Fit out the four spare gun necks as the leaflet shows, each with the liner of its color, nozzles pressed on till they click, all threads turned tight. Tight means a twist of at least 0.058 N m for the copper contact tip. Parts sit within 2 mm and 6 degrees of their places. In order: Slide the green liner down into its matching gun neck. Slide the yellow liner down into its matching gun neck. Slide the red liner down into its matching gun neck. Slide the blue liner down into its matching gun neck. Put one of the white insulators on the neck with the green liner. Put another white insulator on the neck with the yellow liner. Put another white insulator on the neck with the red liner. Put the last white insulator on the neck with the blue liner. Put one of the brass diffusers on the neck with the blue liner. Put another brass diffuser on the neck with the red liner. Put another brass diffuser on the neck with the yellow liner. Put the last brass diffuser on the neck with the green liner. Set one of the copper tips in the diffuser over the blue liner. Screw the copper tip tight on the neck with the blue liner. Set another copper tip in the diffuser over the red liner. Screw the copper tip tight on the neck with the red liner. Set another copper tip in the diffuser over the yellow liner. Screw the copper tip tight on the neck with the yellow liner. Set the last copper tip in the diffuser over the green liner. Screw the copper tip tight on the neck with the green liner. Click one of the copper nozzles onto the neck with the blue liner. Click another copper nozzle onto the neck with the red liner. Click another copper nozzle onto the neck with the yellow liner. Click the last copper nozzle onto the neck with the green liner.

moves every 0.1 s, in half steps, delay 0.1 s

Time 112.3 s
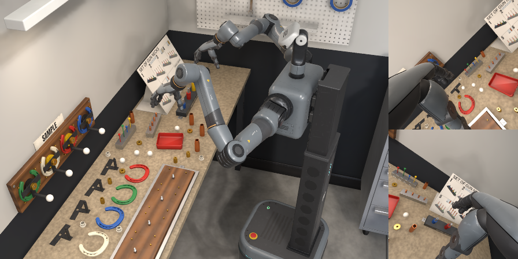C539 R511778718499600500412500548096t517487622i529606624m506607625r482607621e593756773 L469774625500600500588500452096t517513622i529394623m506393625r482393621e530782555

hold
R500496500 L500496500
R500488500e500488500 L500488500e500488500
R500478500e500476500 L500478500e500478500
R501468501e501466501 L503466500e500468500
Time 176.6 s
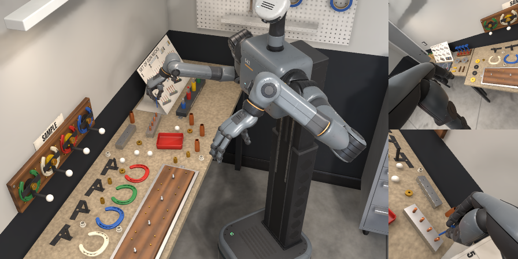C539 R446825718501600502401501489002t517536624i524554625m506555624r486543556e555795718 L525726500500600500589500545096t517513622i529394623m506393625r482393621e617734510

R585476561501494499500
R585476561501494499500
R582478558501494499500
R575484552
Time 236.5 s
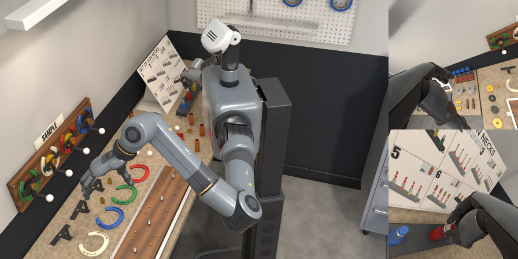C539 R485842762507599512441494580012t517531624i525560625m506559625r486542556e553780669 L436726463500600500599500514096t517513622i529394623m506393625r482393621e527734444

R500520500t501508498i500498499m500495498
R500510500t500503499i500499499m500498499
R500504500t500499500i500501500m500501500
R500504500t500498500i500501500m500501500
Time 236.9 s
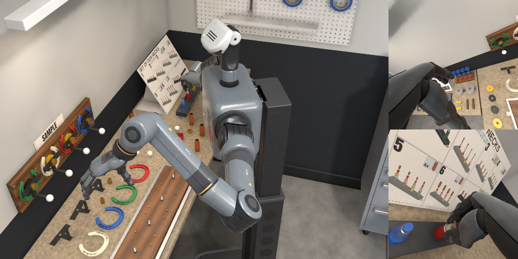C539 R484846762507599512441494580012t517531624i525560624m506559625r486542556e552782668 L436726463500600500599500514096t517513622i529394623m506393625r482393621e527734444

Rt500498500i500502500m500502500
Rt500497500i500502500m500502500
Rt500494500i501505500m500507499r500499502
R500500500t500493500i501506500m500508499r500499505
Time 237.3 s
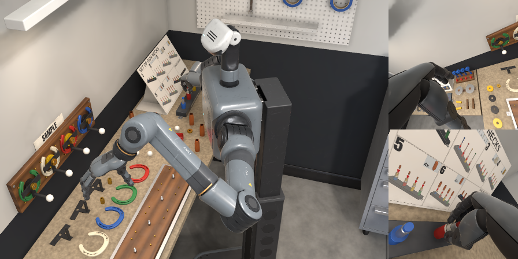C539 R484846762507599512441494580017t517529624i525562624m506561626r486542556e552782668 L436726463500600500599500514096t517513622i529394623m506393625r482393621e527734444

Rt500497499m500506499r500499505
Rt500501500m500502500r500499506
Rr500499505
R500488500r500499504
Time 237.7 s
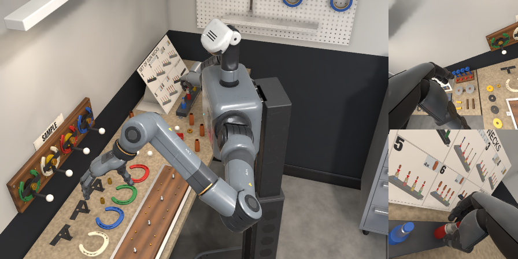C539 R484846762507599512441494580028t517524623i525568624m506569624r487541562e552782668 L436726463500600500599500514096t517513622i529394623m506393625r482393621e527734444

R500466500
R499450499500496500500r500500501
R498450496500490500500
R488460484501482499500
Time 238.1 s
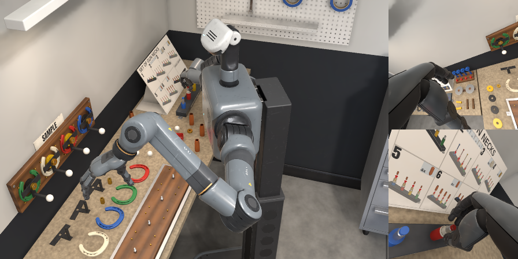C539 R484840762507599513440494580027t517525624i525568624m506569625r487540566e554780669 L436726464500600500599500514096t517513622i529394623m506393625r482393621e527734444

R471474463500472497500
R455488446500464497500
R444498433500462497500
R438502425499464499500
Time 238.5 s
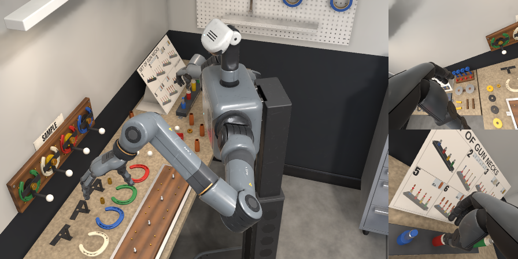C539 R479834754506599515425494566027t517525624i525568624m506569625r487540566e559774671 L437726463500600500599500514096t517513622i529394623m506393625r482393621e527734444

R437506421499464499500
R437510421500464500500
R437512424500462500500
R435516425500462497500
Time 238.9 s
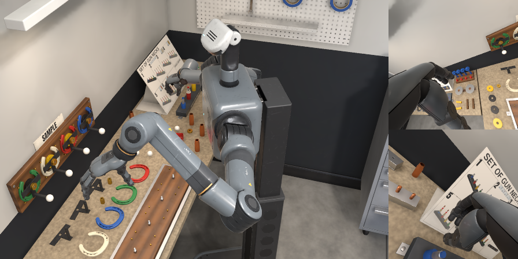C539 R465835738503599516410495543027t517525624i525568624m506569625r487540566e559773672 L436726463500600500599500514096t517513622i529394623m506393625r482393621e527734444

R435520425500464497500
R437520427500464500500
R438522428500464500500
R437522427500464500500
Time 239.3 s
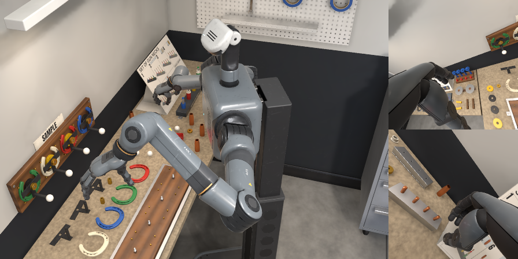C539 R450839721499598518401496516027t517525624i525568624m506569625r487540566e555772676 L436726463500600500599500514096t517513622i529394623m506393625r482393621e528734444

R437520427501464499500
R434518427500462500500
R434514427500462500500
R434510427501464499500
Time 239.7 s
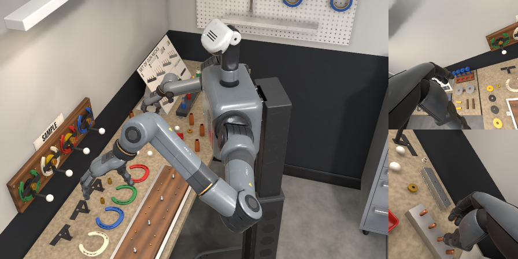C539 R436843705495598518401497488027t517525624i525568624m506569625r487540566e546772681 L437726463500600500599500514096t517513622i529394623m506393625r482393621e527734444

R434508427501464499500
R434506427500464500500
R434504427500464500500
R434500427501464501500
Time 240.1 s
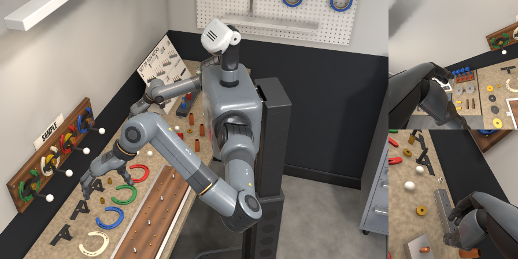C539 R421845689491598517408498461027t517525624i525568624m506569625r487540566e532772686 L436726463500600500599500514096t517513622i529394623m506393625r482393621e527734444

R434500427501462501500
R433500425500462500500
R433500425500464500500
R436502428501464501500
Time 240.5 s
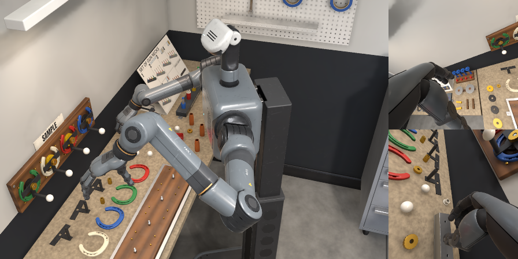C539 R406845673486598515423499437027t517525624i525568624m506569625r487540566e515773688 L437726463500600500599500514096t517513622i529394623m506393625r482393621e527734444

R442504433501464501500
R449506443500464500500
R457510453500464500500
R470516467501468501500
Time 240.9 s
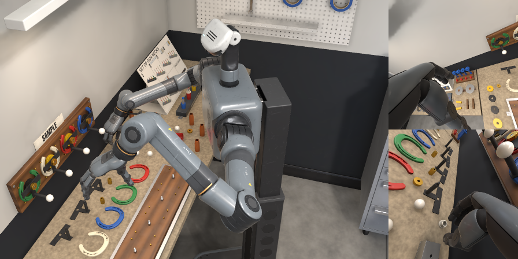C539 R393846658482598512443500418027t517525624i525568624m506569625r487540566e498775684 L436726463500600500599500514096t517513622i529394623m506393625r482393621e528734444

R485524484500476503500
R497522494499484501500
R501510499
hold
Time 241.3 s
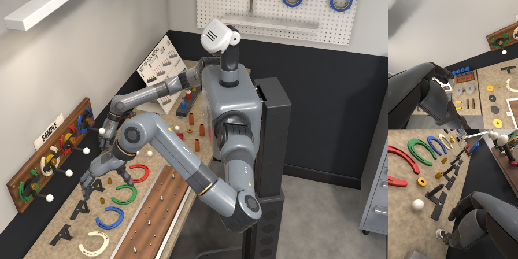C539 R388851653479597509459500409027t517525624i525568624m506569625r487540566e490777680 L436726463500600500599500514096t517513622i529394623m506393625r482393621e528734444

hold
hold
R487512505
R478524507
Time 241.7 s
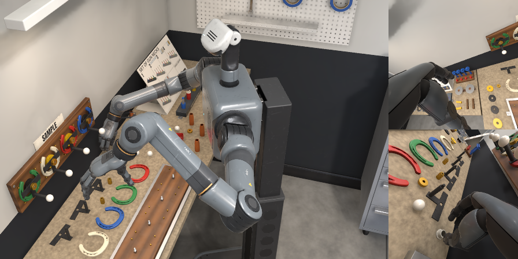C539 R388851654479597509460500408027t517525624i525568624m506569625r487540566e490777680 L437726463500600500599500514096t517513622i529394623m506393625r482393621e527734444

R483536504
R492542503
R497540500
R500528500t500504500i500498500m500497500
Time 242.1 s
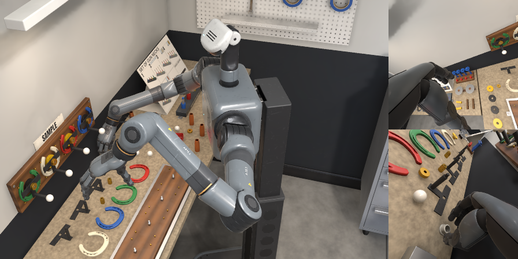C539 R385859655479597509460500408027t517525624i525568624m506569625r487540566e485779675 L436726463500600500599500514096t517513622i529394623m506393625r482393621e527734444

R501516501t500506500i500496500m500495500
R500508500t500506500i500496500m500495500
Rt500505500i500496500m500495500
Rt500505500i500496500m500495500
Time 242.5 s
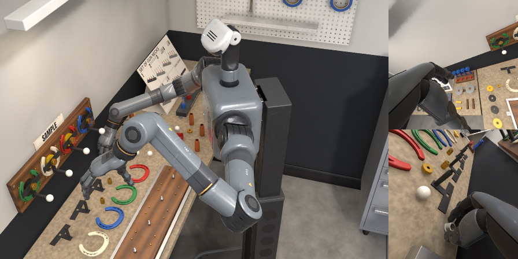C539 R385863655479597509460499408017t517531624i525564624m506564625r487540566e483781673 L437726463500600500599500514096t517513622i529394623m506393625r482393621e527734444

R501500501t500505500i500496500m500495500
Rt500502499i500499500m500499499
Rt501507497i500498499m500498498
Rt501512495i500496498m500495497r500500497
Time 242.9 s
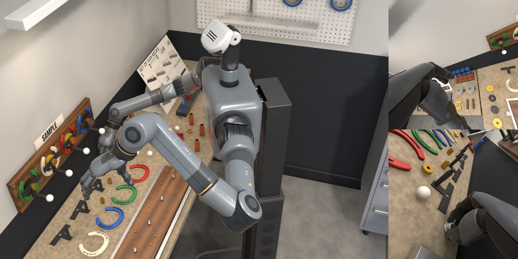C539 R385862655479597509460500408013t517532624i525563625m506561625r487540566e484781673 L436726463500600500599500514096t517513622i529394623m506393625r482393621e527734444

Rt501514496i500494498m500494498
Ri499493498m500494498r500500497
Rt501512497r500500497
Rr500500497
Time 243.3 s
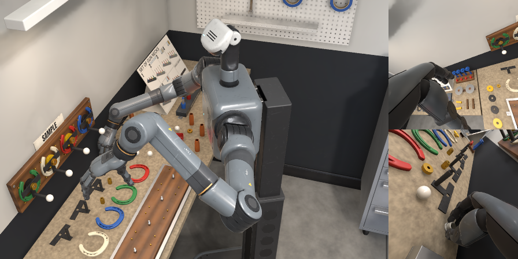C539 R385863655479597509460500408011t517535623i525563624m506561625r487540563e484781673 L436726463500600500599500514096t517513622i529394623m506393625r482393621e527734444

R500496500500502500500r500500497
R504482501500510500500
R513464506500520500500t502512496r500501497
R531448517500528500500
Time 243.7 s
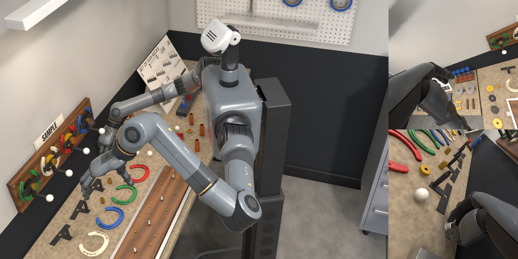C539 R386860655480597510455500411011t517534623i525563624m506561625r487540559e485780674 L436726463500600500599500514096t517513622i529394623m506393625r482393621e528734444

R549440523500534500500
R561436528500536500500r500501499
R567436531499536501500
R567444536497536500500
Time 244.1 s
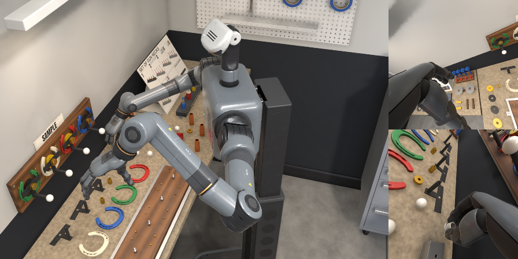C539 R397847660483597515434499425011t517535623i525563624m506561625r487542557e501775685 L437726464500600500599500514096t517513622i529394623m506393625r482393621e527734444

R567454542499538499500e591486515
R569464552500538500500e594492504
R571470562500538500500e592490497
R571478567500536500500e589492491
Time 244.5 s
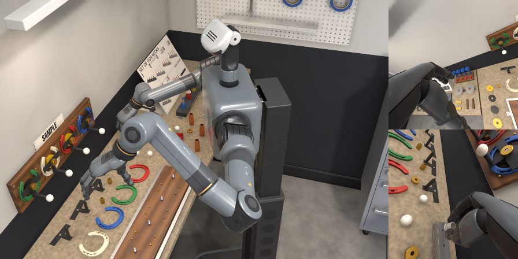C539 R412837670487598517416498446011t517535623i525563624m506561625r487542557e521771689 L436726463500600500599500514096t517513622i529394623m506393625r482393621e527734444

R573486571500536500500
R570492574500538500500
R569494576500538500500
R567500575500536500500
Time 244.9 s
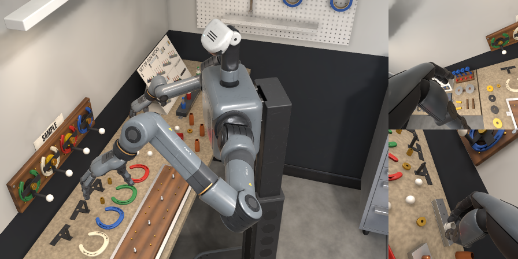C539 R428834686492598519404497471011t517535623i525563624m506561625r487542557e540770686 L437726463500600500599500514096t517513622i529394623m506393625r482393621e527734444

R566502576500536500500
R566502576500536500500
R566502576500536500500
R566500576500536500500
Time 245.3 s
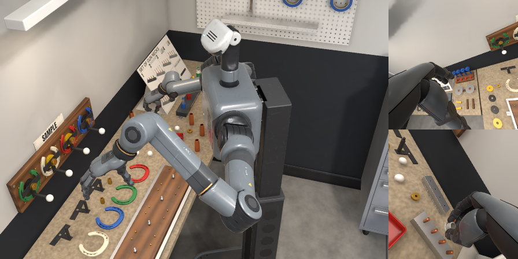C539 R443834702497598520400497498011t517535623i525563624m506561625r487542557e553770679 L436726463500600500599500514096t517513622i529394623m506393625r482393621e527734444

R566500576500538500500
R567498575500538500500
R566494573500536500500
R566490573500536500500
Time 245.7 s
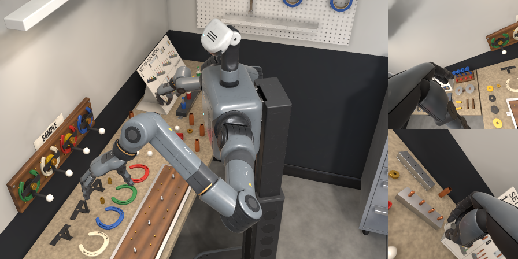C539 R458834719502598519404497527011t517535623i525563624m506561625r487542557e561771672 L436726463500600500599500514096t517513622i529394623m506393625r482393621e527734444

R566486570501536501500
R563486565501536501500
R557488560500536500500
R545498549500536500500
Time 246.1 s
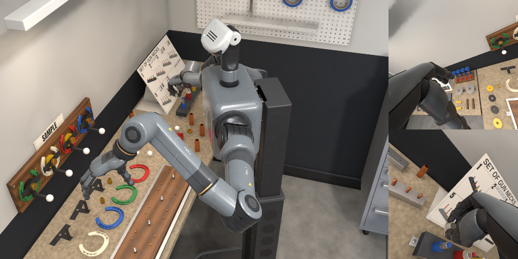C539 R472831734506598518415496552011t517535623i525563624m506561625r487542557e565771666 L437726463500600500599500514096t517513622i529394623m506393625r482393621e527734444

R533510535503534500500
R516522518503522500500
R504528504500510500500
R499520499500504500500
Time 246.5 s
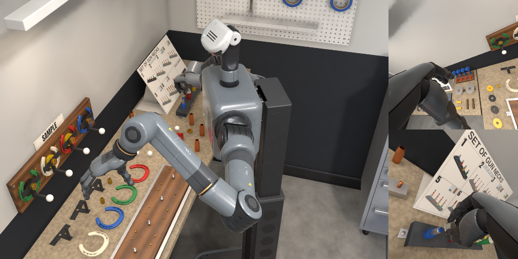C539 R478834740509598516427495568011t517535623i525563624m506561625r487542557e564777663 L436726463500600500599500514096t517513622i529394623m506393625r482393621e527734444

hold
hold
hold
R499502501
R499508501497500500500
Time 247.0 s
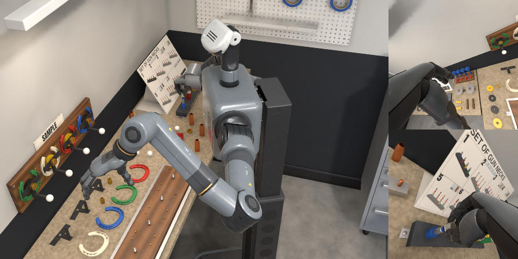C539 R478836740509598516428495569011t517535623i525563624m506561625r487542557e563778662 L437726463500600500599500514096t517513622i529394623m506393625r482393621e527734444

R499510501
R501508501
R500508500
R500508500
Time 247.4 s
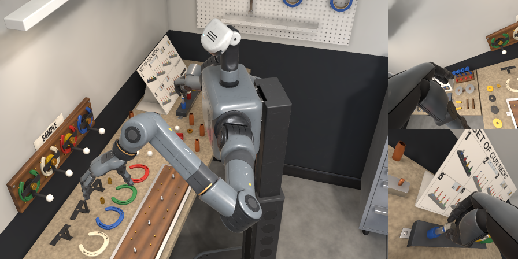C539 R478838740509598515428496569011t517535623i525563624m506561625r487542557e562779662 L436726464500600500599500514096t517513622i529394623m506393625r482393621e527734444

R500506500
R500508500
R500508500
R500508500
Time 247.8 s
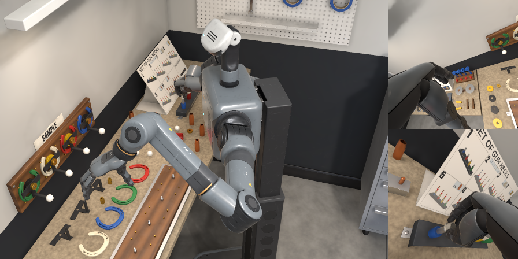C539 R478840740509598515428496569011t517535623i525563624m506561625r487542557e562779662 L436726463500600500599500514096t517513622i529394623m506393625r482393621e527734444

R500508500
R500508500
hold
hold
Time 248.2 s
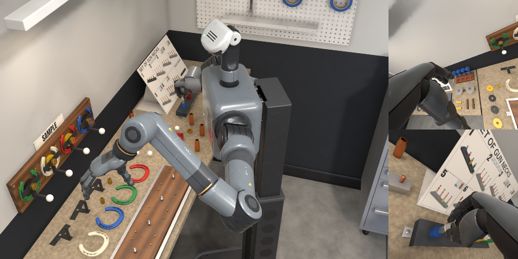C539 R478841740509598515428496569011t517535623i525563624m506561625r487542557e561780661 L436726463500600500599500514096t517513622i529394623m506393625r482393621e527734444

hold
R500508500
R500516500
R501522499
R501524499
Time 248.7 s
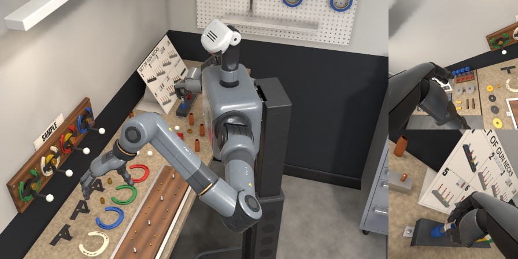C539 R478844740509598515428496569011t517535623i525563624m506561625r487542557e560781661 L437726463500600500599500514096t517513622i529394623m506393625r482393621e527734444

R500522500
R500518500t501508498i500495499m500495498r500501500
R500512500t500503499i500498499m500498499
R500506500t500499500i500501500m500501500r500499500
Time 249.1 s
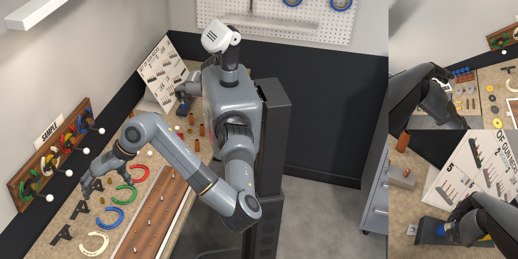C539 R478848740509598515428496569011t517534623i525563625m506561625r486543557e559783660 L436726463500600500599500514096t517513622i529394623m506393625r482393621e527734444

Rt500499500m500502500r500499500
Rt500499500i500502500m500502500
Rt500498500i500503500m500502500
Rt500493500i501506500m500505500r500500502
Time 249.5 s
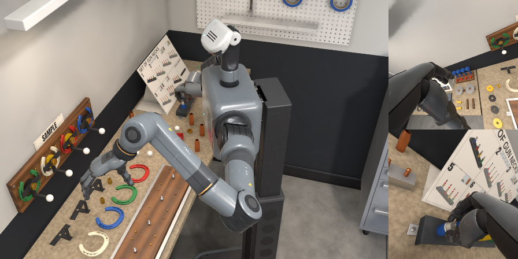C539 R478849740509598515428496569016t517532624i525565624m506563625r487542557e559783660 L436726463500600500599500514096t517513622i529394623m506393625r482393621e527734444

Ri500504500r500499505
Ri500501500r500498506
R500496500r500499506
R500478500r500500505
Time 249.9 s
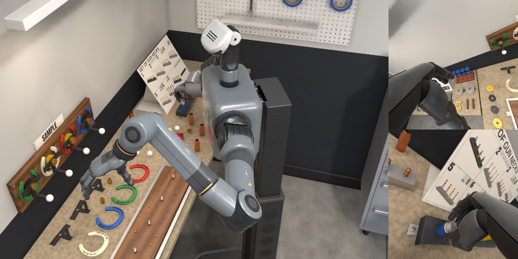C539 R478849740509598515428496569026t517526624i526569625m506568625r487540562e559783660 L436726463500600500599500514096t517513622i529394623m506393625r482393621e527734444

R500458500
R498450496
R494452489500498500500t500499500m500501500
R483462468499494501500
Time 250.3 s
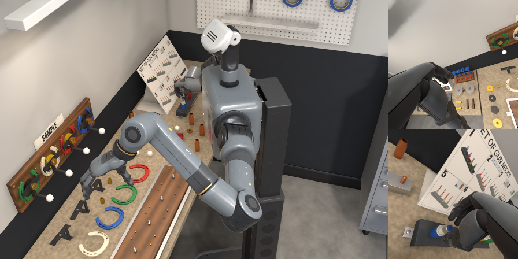C539 R478840739509598515428496569026t516526624i525568625m506568625r487540566e561780661 L436726463500600500599500514096t517513622i529394623m506393625r482393621e527734444

R470472443499490501500
R459480423497484500500
R455484410497480500500
R457490407497480500500
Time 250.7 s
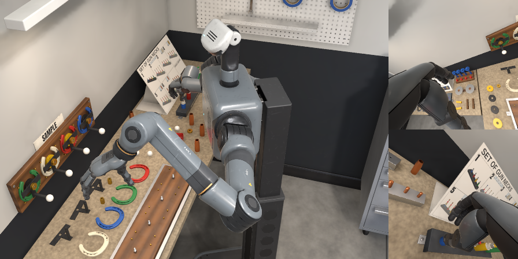C539 R470834726507599515421496562028t516525624i525568625m506569625r487540566e564779659 L436726463500600500599500514096t517513622i529394623m506393625r482393621e527734444

R464498405497480500500
R473504402496480502500e513498480
R478506399496480502500
R482510398496480502500
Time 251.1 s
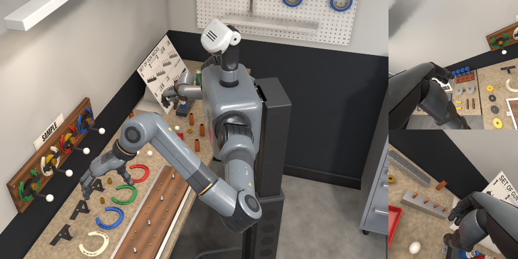C539 R463834704504599514413497549028t516525624i525568625m506569625r487540566e566780655 L436726463500600500599500514096t517513622i529394623m506393625r482393621e527734444

R486514396497480500500
R489516396497480500500
R492516396496480502500
R496518397496480502500
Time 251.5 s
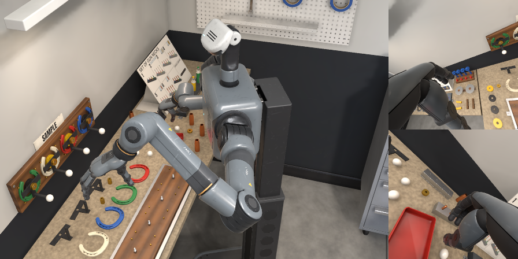C539 R460837681502599513406497535028t516525624i525568625m506569625r487540566e568781648 L436726463500600500599500514096t517513622i529394623m506393625r482393621e527734444

R498518398497480500500e512492487
R496520397496480499500e509488505
R494520397496480499500e503496503
R488520400496480499500e495510490
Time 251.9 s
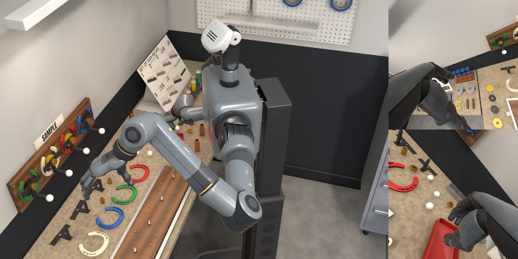C539 R459841658500599511402498521028t516525624i525568624m506569625r487540566e571779644 L437726463500600500599500514096t517513622i529394623m506393625r482393621e527734444

R482518400494480500500e487518491
R475514402496480502500e477520517
R470512405497480500500e466526523
R463510410496478499500
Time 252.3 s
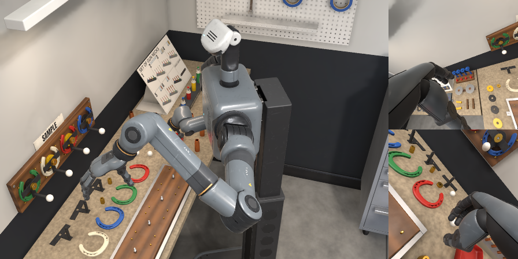C539 R454844636498600509400498505028t516525624i525568625m506569625r487540566e568783643 L436726463500600500599500514096t517513622i529394623m506393625r482393621e527734444

R456508414496480499500
R449506419496480499500
R442502424496480499500
R436500428497480500500
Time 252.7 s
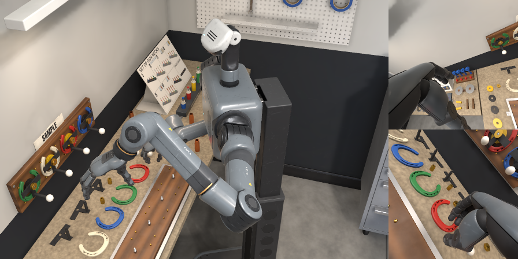C539 R444846617498600507401499490028t516525624i525568624m506569625r487540566e556792644 L437726463500600500599500514096t517513622i529394623m506393625r482393621e527734444

R429498430497480500500
R425496434496480499500
R418494439496480499500
R412492442496480499500
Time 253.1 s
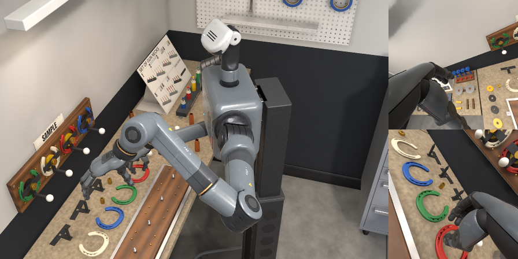C539 R428845602498600504403499475028t516525624i525568625m506569625r487540566e537801643 L437726463500600500599500514096t517513622i529394623m506393625r482393621e527734444

R411492443499480499500
R412492445499480499500
R414494443497480500500
R417496446496480499500
